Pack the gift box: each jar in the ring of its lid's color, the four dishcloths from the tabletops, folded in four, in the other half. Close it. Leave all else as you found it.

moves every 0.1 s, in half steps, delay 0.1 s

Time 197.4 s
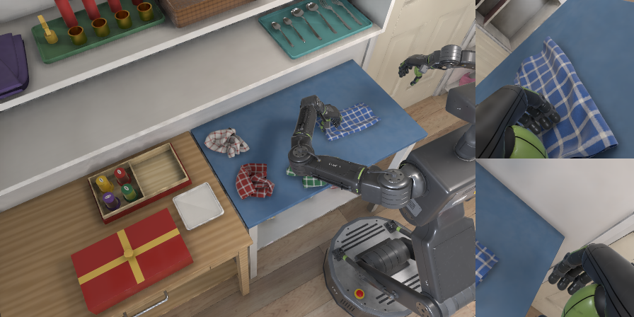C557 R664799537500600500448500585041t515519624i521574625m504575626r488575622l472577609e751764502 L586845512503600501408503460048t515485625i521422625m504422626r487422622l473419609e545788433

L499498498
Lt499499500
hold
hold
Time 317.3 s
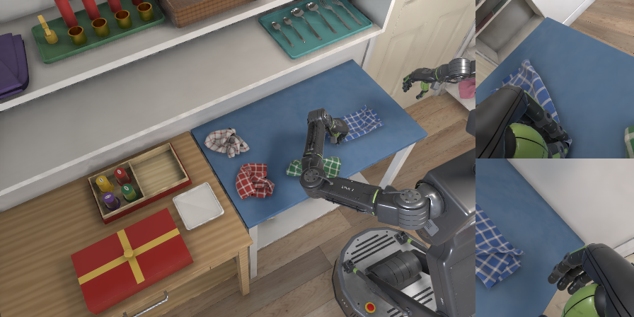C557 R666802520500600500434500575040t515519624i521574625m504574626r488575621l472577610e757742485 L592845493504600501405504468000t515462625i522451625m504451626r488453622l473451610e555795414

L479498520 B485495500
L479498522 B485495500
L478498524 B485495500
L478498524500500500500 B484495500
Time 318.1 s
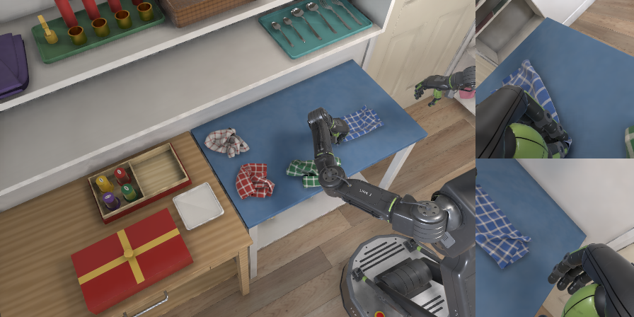C557 R676801510500600500434500575040t515519624i521574625m504574626r488575621l472577610e766742475 L592844492504600501405504468000t515462625i522451625m504451626r488453622l473451610e571792414

L482498516 B488496500
L484500515 B489496500
L487498513 B490497500
L489496510 B492498500
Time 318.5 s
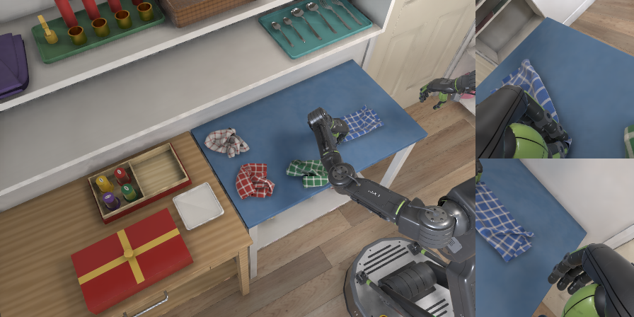C557 R679802506500600500434500575040t515519624i521574625m504574626r488575621l472577610e770742471 L592845493504600501405504468000t515462625i522451625m504451626r488453622l473451610e579790415

L490498506 B493498500
L491500504 B495498500
hold
L498496500
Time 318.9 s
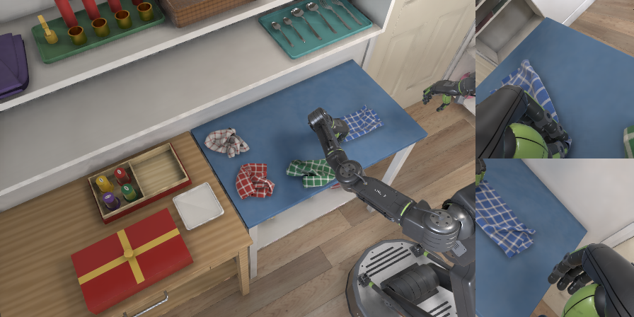C557 R681802503500600500434500575040t515519624i521574625m504574626r488575621l472577610e772742469 L592845492504600501405504468000t515462625i522451625m504451626r488453622l473451610e585788417

hold
hold
L501498496
hold
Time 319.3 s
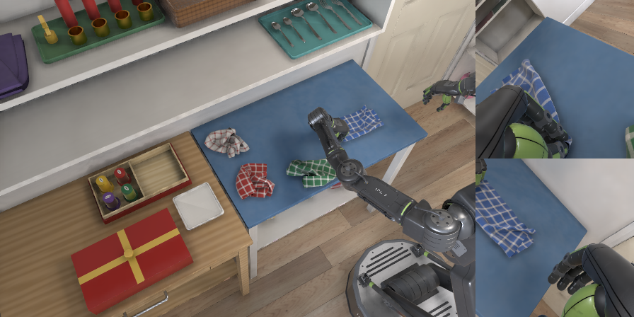C557 R681802504500600500434500575040t515519624i521574625m504574626r488575621l472577610e772742469 L592844493504600501405504468000t515462625i522451625m504451626r488453622l473451610e585788417

hold
hold
L507498489500494500500
L515496479500488500500
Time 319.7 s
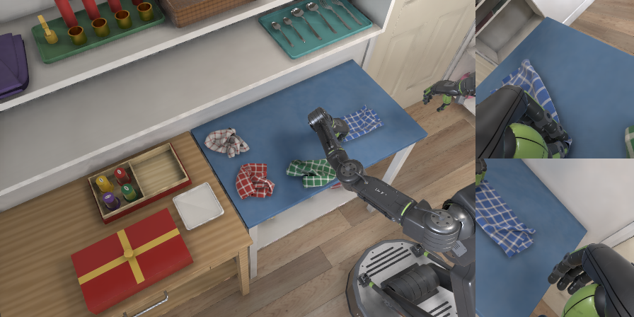C557 R682802503500600500434500575040t515519624i521574625m504574626r488575621l472577610e772742469 L592844493504600501405504468000t515462625i522451625m504451626r488453622l473451610e585788417

L517496471500486500500
L517496471502484500500
L519496472500484500500
L520496474500484498500
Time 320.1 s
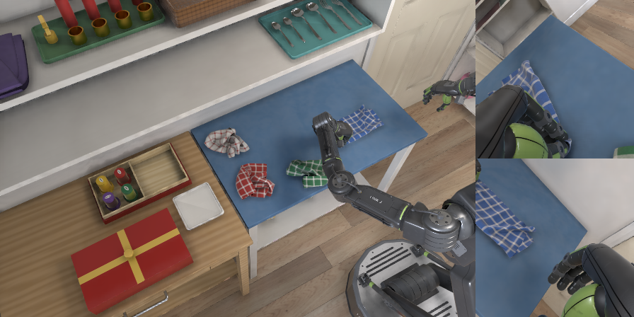C557 R681802503500600500434500575040t515519624i521574625m504574626r488575621l472577610e772743469 L596844488503600502409503459000t515462625i522451625m504451626r488453622l473451610e576793407

L524498475500484498500
L524498475500484498500
L524498475500486500500
L522496476500486500500
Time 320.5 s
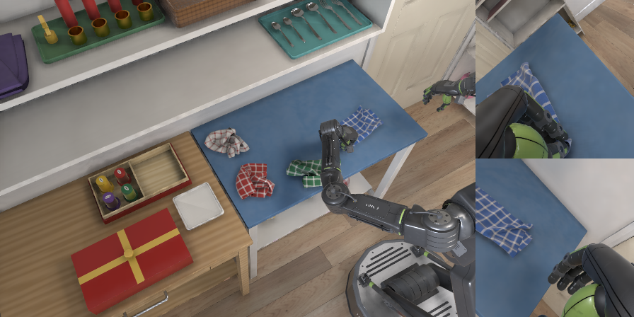C557 R681802503500600500434500575040t515519624i521574625m504574626r488575621l472577610e772743469 L601844483503600502414504448000t515462625i522451625m504451626r488453622l473451610e571795398

L523498479500484498500
L525498479500484498500e485498476
L525498479500484500500
L525496481500484500500
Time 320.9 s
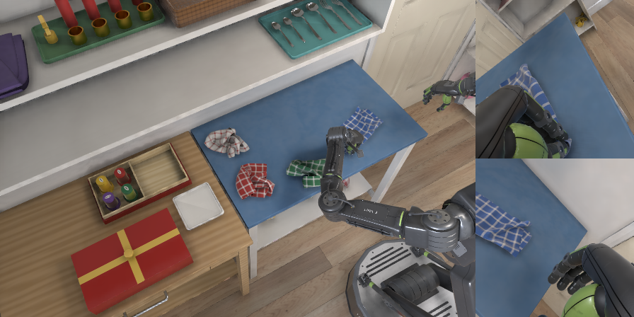C557 R681802503500600500434500575040t515519624i521574625m504574626r488575621l472577610e772743469 L606844479503600502421504439000t515462625i522451625m504451626r488453622l473451610e568796393

L527498482500484500500
L527498482500484500500
L528498484500486498500
L530498484500484498500
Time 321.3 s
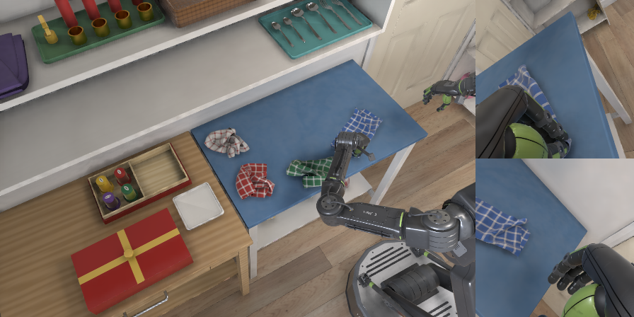C557 R681802503500600500434500575040t515519624i521574625m504574626r488575621l472577610e772743469 L611844475502600502429503430000t514462625i522451625m504451626r488453622l473451610e566796389

L528498486500484500500
L528496486500484500500
L525498487500486500500
L521498488500490500500
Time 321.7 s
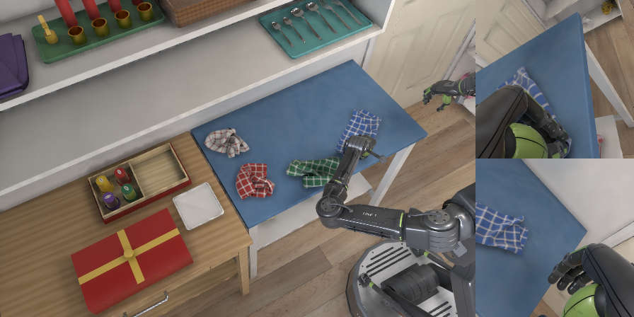C557 R681802503500600500434500575040t515519624i521574625m504574626r488575621l472577610e772743469 L618844473503600503438504422000t514462625i522451625m504451626r488453622l473451610e565796387

L514498493500494500500
hold
hold
hold
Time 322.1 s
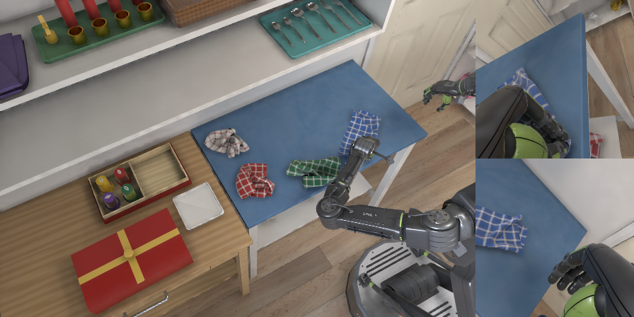C557 R681802503500600500434500575040t515519624i521574625m504574626r488575621l472577610e772743469 L621844471502600503442504419000t514462625i522451625m504451626r488453622l473451610e565797387

L511498496500494500500
L522498495500488500500
L528498492500484500500
L530496495500482500500
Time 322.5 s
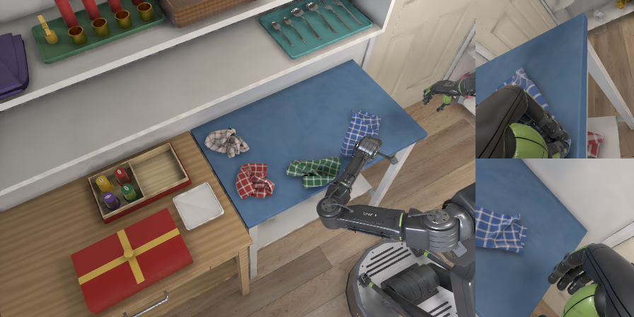C557 R681802503500600500434500575040t515519624i521574625m504574626r488575621l472577610e772743469 L624844471502600503447503415000t514462625i522451625m504451626r488453622l473451610e566798388

L530496495502482500500
L530498497502482500500
L530498497500482500500
L531498497500482500500
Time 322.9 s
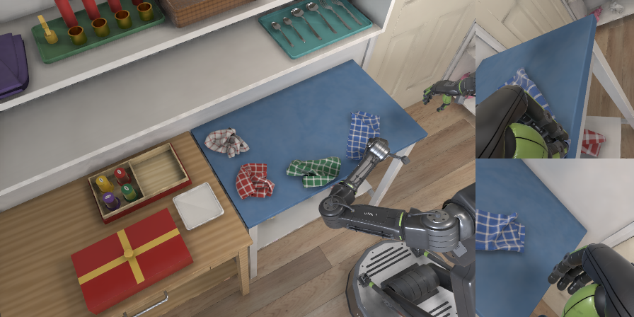C557 R681802503500600500434500575040t515519624i521574625m504574626r488575621l472577610e772743469 L630844470501600504459504409000t514462625i522451625m504451626r488453622l473451610e569801389

L531500499500484500500
L531500499500484500500e520510521
L529498500500482500500
L528496502500482500500
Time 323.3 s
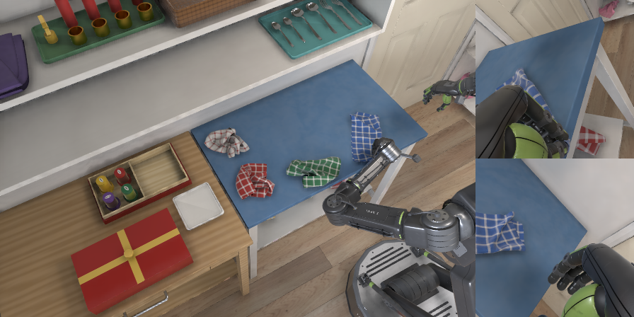C557 R682801504500600500434500575040t515519624i521574625m504574626r488575621l472577610e772742469 L637844471501600503471504404000t514462625i522451625m504451626r488453622l473451610e573804393

L530500503500482500500
L530500503500482500500
L528500502500482500500
L528498504500484500500
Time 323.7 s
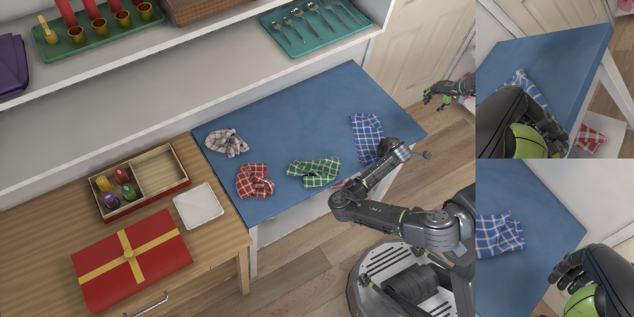C557 R682802503500600500434500575040t515519624i521574625m504574626r488575621l472577610e772742469 L643844472501600503484503401000t514461624i522451625m504451626r488453622l473451610e579808398

L527498506500484500500
L527498506500486500500
L527498506502486500500
L529498509502486500500
